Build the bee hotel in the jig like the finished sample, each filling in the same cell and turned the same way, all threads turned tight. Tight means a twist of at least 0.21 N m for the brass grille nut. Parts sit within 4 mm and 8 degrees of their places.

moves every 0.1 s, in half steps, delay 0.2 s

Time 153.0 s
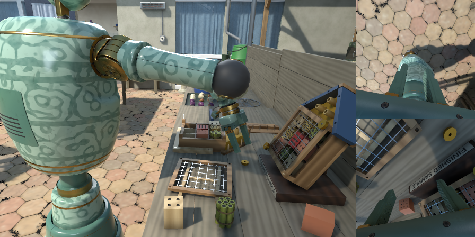C520 R561596440538587469562500578076e530521390 L378589564500600500600500501029e310549542

R538494394485492481500
R543494395485490481500
R544494396485490481500
R545494401487492480500
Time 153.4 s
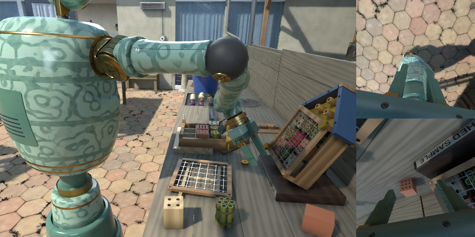C520 R571595415554576463556500583076e525508382 L378589564500600500600500501029e310549542

R541494410488492482500
R532496433491494487500
R521498455493496490500
R510498479
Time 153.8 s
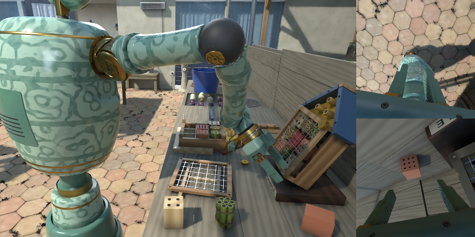C520 R578594399564567461552500585076e522502379 L378589564500600500600500501029e310549542

R503498493
hold
hold
R508514494
R518530488
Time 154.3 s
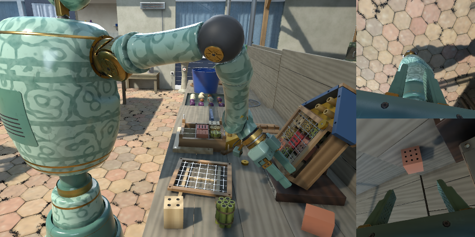C520 R580594396565564460552500586076e522501379 L378589564500600500600500501029e310549542

R528546481
R535554477
R538558475
R537558476502500499500
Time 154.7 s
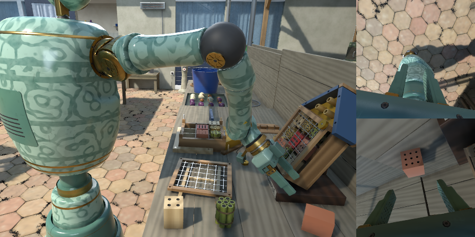C520 R585602393565564460552500586076e524508381 L378589564500600500600500501029e310549542

R528558481
R517556486
R507546493
R502532499
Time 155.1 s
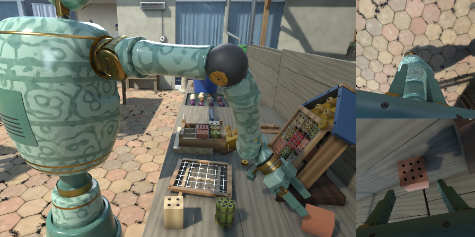C520 R592614389566564461552499585076e527518385 L378589564500600500600500501029e310549542

R498516501
hold
hold
R500500500
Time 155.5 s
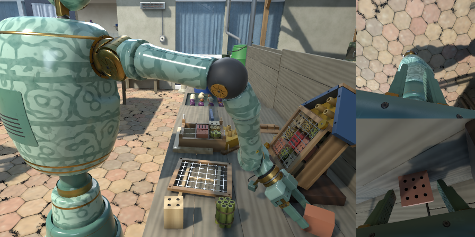C520 R592620388566564461552499585076e528522386 L378589564500600500600500501029e310549542

R500500500500500500460
R500500500500500500460
R500496500500500500460
R500482500500500500490
R500460500500500500490
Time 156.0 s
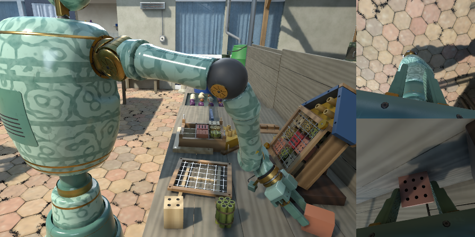C520 R592620388566564461552499585052e528522386 L378589564500600500600500501029e310549542

R500434500500500500490
R498416501
R497400499e476430470
R500392500
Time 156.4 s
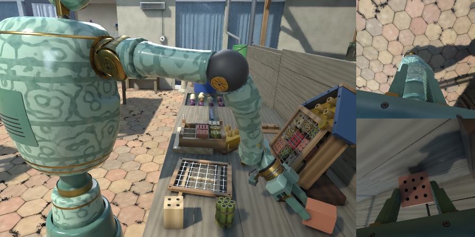C520 R592611388565565461552499585052e526512383 L378589564500600500600500501029e310549542

R496390505500502500500
R488396515502504503500
R471424543507510510500
R453456570511516517500
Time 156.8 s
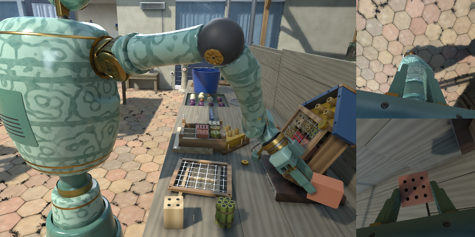C520 R591586390563567461553499585052e519497377 L378588564500600500600500501029e310549542

R442484586516520521500
R437498594517522522500
R436504595520522523500
R434506596522520522500e522540515
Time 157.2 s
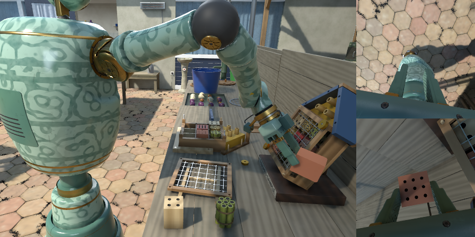C520 R581581404550577461563499578052e520496378 L378589564500600500600500501029e310549542

R438504598523520521500
R439504600522522519500
R442502601522522519500
R444502604524522518500
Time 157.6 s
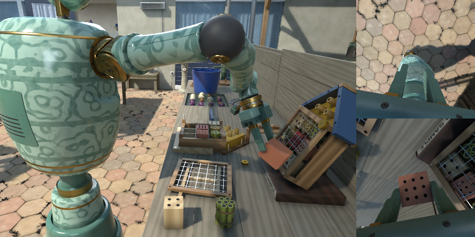C520 R567581424530590468574499567052e524504382 L378589564500600500600500501029e310549542

R445502606525522517500
R448502606525520517500
R451502607527520516500
R452502608527522516500
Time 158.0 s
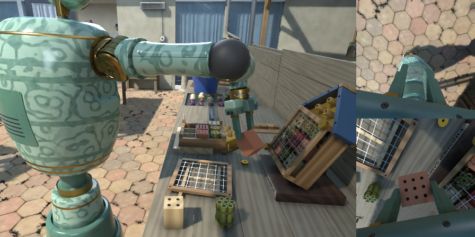C520 R555582446513597480584500554052e530518389 L378589564500600500600500501029e310549542

R452500608528522513500
R452498608529520512500e511542546
R452498606528520510500
R452498606528522510500
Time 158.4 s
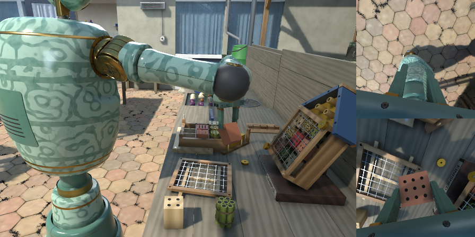C520 R545583470501600499592500540052e533529400 L378589564500600500600500501029e310549542

R453498607530522509500
R456496608530522509500
R456496608530520506500
R456496608531520503500
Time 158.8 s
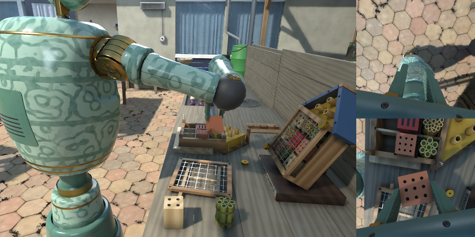C520 R535582493495598520597500525052e533539411 L378589564500600500600500501029e310549542

R455496606531522503500
R457494605531522503500
R458494607533520502500
R458496604532520501500
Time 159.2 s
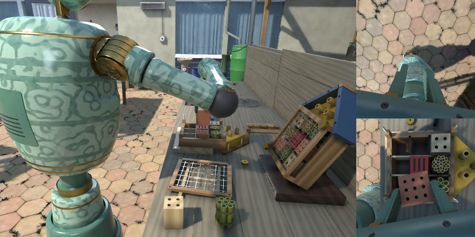C520 R525582516496591542600500510052e531548423 L378589564500600500600500501029e310549542

R462508595529520500500
R468520579523516499500
R479532548515510497500
R489534519509504499500e476532507
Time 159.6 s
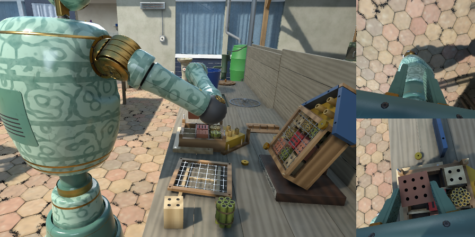C520 R517584539503579561600501494052e524559435 L378589564500600500600500501029e310549542

R498522504
hold
hold
hold
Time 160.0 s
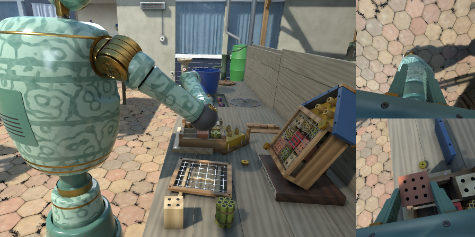C520 R515589542505577564600501492052e521563436 L378589564500600500600500501029e310549542

R501500497497500499500
hold
R499498498496500501500
R499498496496500501500
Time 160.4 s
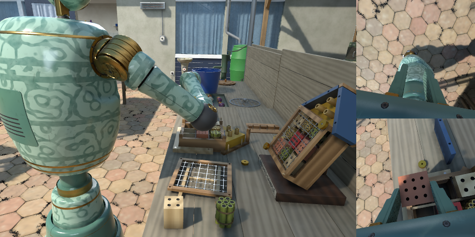C520 R515589542505578563600500492052e521563436 L378589564500600500600500501029e310549542

R501498497494500499500
R501500497
R499510498
R501522497500500500500
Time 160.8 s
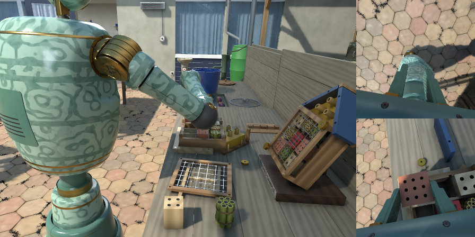C520 R516589541505580560600500492052e522562438 L378589564500600500600500501029e310549542

R499528498
R499528498
R499524498
R499520498
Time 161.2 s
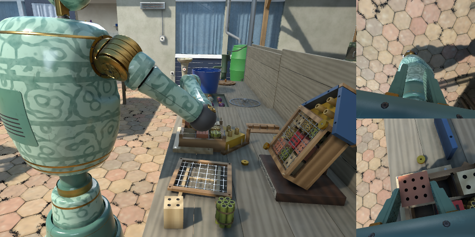C520 R516595541505580560600500492052e520564437 L378589564500600500600500501029e310549542

R499524498
R499530498
R499536498
R499536498
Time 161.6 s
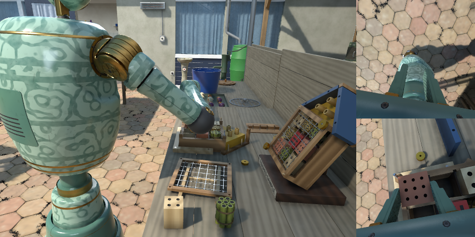C520 R516602541505580560600500492052e518566436 L378589564500600500600500501029e310549542

R501530497
R501518497
R499506498
R499502498
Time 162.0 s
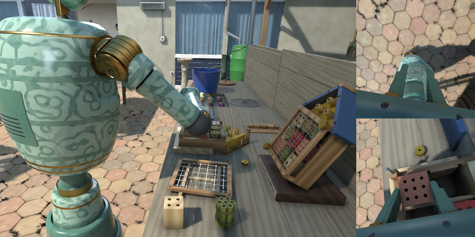C520 R516608541505580560600500492052e517568435 L378589564500600500600500501029e310549542

hold
hold
R500498500
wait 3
R500500500500500500510
R500500500500500500507
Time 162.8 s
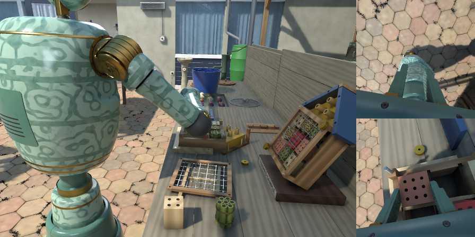C520 R516608541505580560600500492052e517568435 L378589564500600500600500501029e310549542

hold
R499498498
R499492498
R499476498
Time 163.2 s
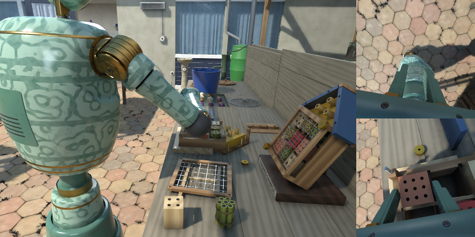C520 R516608541505580560600500492059e517568436 L378589564500600500600500501029e310549542

R499456498
R500438500
R500432500
R500442500
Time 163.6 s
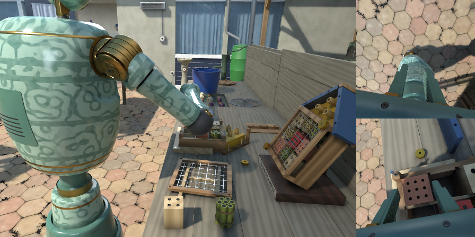C520 R515598541505580560600500492059e519566436 L378589564500600500600500501029e310549542

R500462500
R500482500
hold
hold
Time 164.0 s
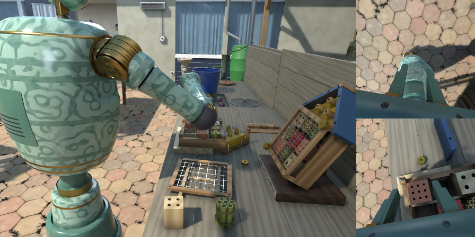C520 R515591541505580560600500492059e521563437 L378589564500600500600500501029e310549542

hold
B502499502
B506497505
B511495510
B515492514
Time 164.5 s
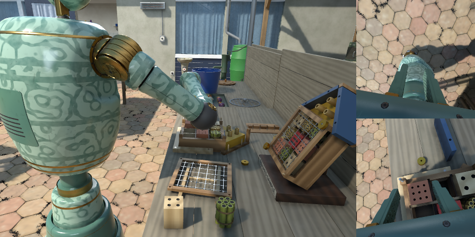C520 R516591542505580560600500493059e522563439 L378588564500600500600499502029e310549542

B520490517
B523489520
B526488523
B528487525
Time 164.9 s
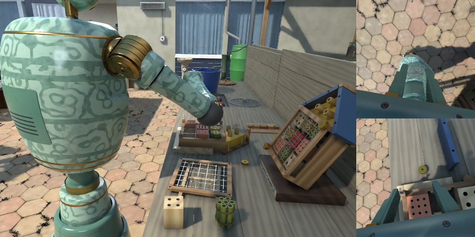C520 R519591554501580560600500498059e530563450 L380589568500600500600500507029e313549542

B529486526
B528486525
B528486524
B526488523
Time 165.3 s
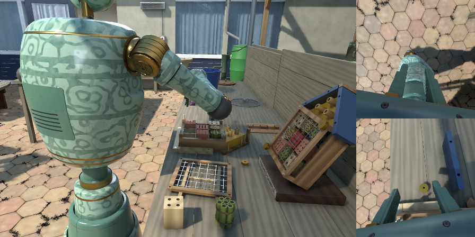C520 R522591569497580560600500505059e541563467 L382589573500600500599500514029e318549543

B523489521
B520490518
B516492514
B511495510
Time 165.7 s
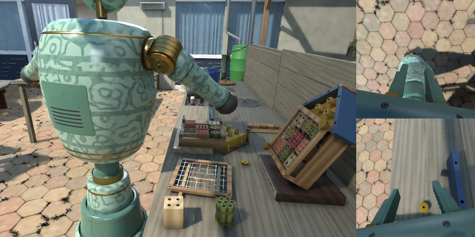C520 R523591583493580560599500512059e549563481 L384589578500600500598500521029e321549543

B506497505
hold
hold
hold
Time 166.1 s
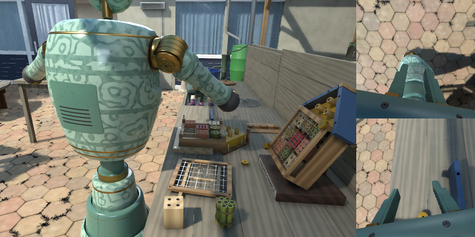C520 R524591586492580559599500513059e551563486 L384589579500600500598500522029e323549544

hold
hold
R518500483494500499515
R536502464490500499500
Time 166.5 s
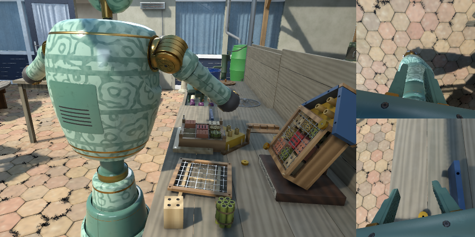C520 R524591586492580560599500513059e551563486 L384589579500600500598500522029e323549544

R559502444484498498500
R574504430479498497500
R582504422476498497500
R586504419474498498500
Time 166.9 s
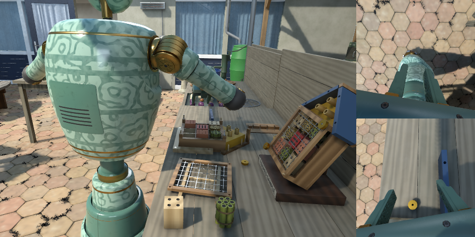C520 R535592575493586550599500514074e558557478 L384589579500600500598500522029e323549544

R587504418474498498500
R587504418475498495500
R586504419475498495500
R586504419474498498500
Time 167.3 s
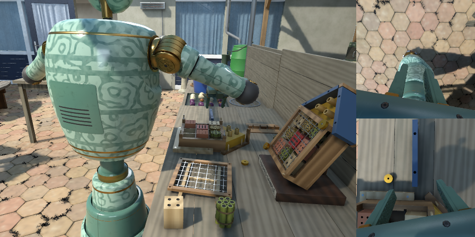C520 R554593558495594534599500515074e565547467 L384589579500600500598500522029e322549544

R585504418474498498500
R585504418475500495500
R587504418475500495500
R587502418475498495500
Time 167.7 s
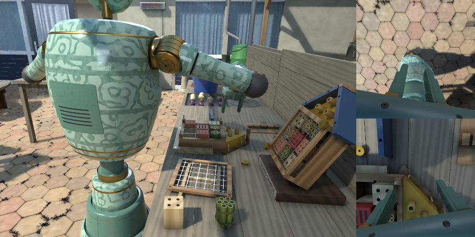C520 R572594541497598517599500517074e568539459 L384589579500600500598500522029e323549544

R586502419475498495500
R586502419475498495500
R586500419475498495500
R586500419475498495500
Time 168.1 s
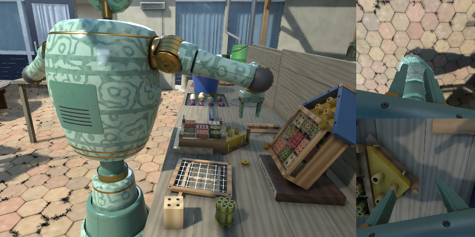C520 R591595524500600499598500518074e570534455 L384589579500600500598500522029e323549544

R582500422475500495500
R575500429478500495500
R559500444482498495500
R541500461488498496500
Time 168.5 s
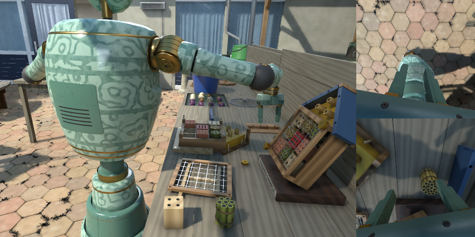C520 R609595507503598482598501519074e570533455 L384589579500600500598500522029e323549544

R520500480
hold
R500500500499500498500
hold
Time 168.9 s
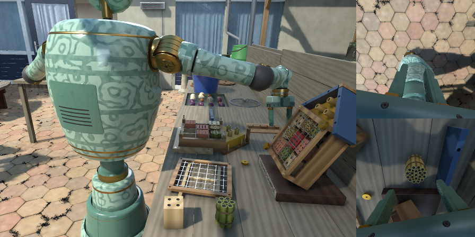C520 R614595502504597477598500520074e570533456 L384589579500600500598500522029e323549544

R500502500
R503520498500498500500
R504540495500496500500
R503558493500494500500
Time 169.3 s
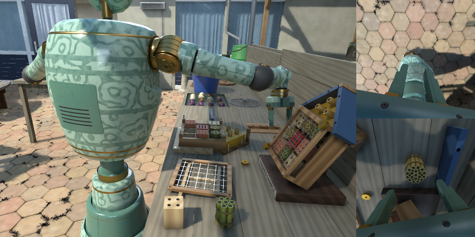C520 R615597502505597476598500520074e570534457 L384589579500600500598500522029e323549544

R503566493
R502556496500496500500
R501540497
R500520500
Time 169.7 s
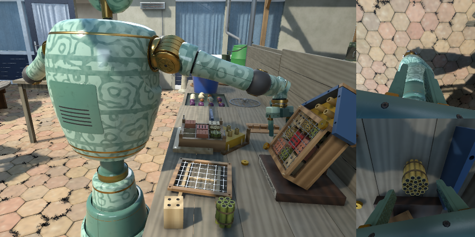C520 R615610501505597476597501523074e568540459 L384589579500600500598500522029e323549544

hold
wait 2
R499498498
R499498498500500500470
hold
